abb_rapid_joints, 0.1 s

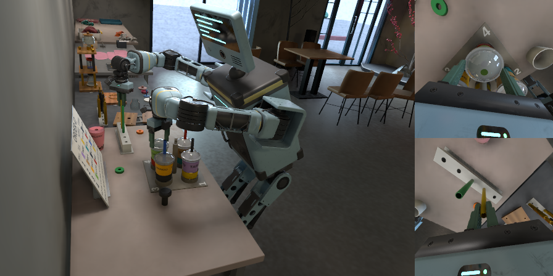R joints 133 59 -104 88 -81 90 -20, 539 -398 191, 0 0 -100, 75 -66 0, 12. L joints 127 4 -100 96 100 -79 31, 421 -57 139, -1 0 -100, -86 -51 1, 78. Torso joints 410. Base. Camera 715 1095 784, -37 -81 -46, -93 37 10
T_ROB_R: MoveAbsJ [133.2,58.6,-104.4,88.5,-81.2,90.0,-20.2], vmax, fine, tool0;
T_ROB_R: g_MoveTo 11.8;
T_ROB_L: MoveAbsJ [126.9,4.2,-100.4,95.8,100.1,-79.3,30.6], vmax, fine, tool0;
T_ROB_L: g_MoveTo 78.3;
Set_torso [410.2];
Set_base [0.0,0.0,0.0];

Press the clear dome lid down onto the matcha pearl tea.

T_ROB_R: MoveAbsJ [137.3,57.6,-103.3,87.5,-79.0,94.9,-19.9], vmax, fine, tool0;
T_ROB_R: g_MoveTo 8.7;
T_ROB_L: MoveAbsJ [130.8,6.8,-99.9,95.4,104.2,-80.3,29.5], vmax, fine, tool0;
Set_base [0.0,-0.1,0.0];
